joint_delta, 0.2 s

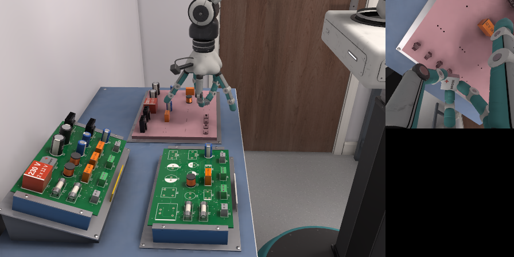R joints 11 36 123 -1 21 90, 477 -83 66, 0 -1 -100, -19 -98 0, 24, tips 0 -20 146, 99 -32 140, 12 16 146, -12 16 146, -91 -30 145. Torso joints 816. Base. Camera 455 846 516, 5 -86 -51, -100 -5 -1

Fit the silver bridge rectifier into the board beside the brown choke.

R464496500501507360485t500513493i502499499m493491494r508490494l501500500 B500500500
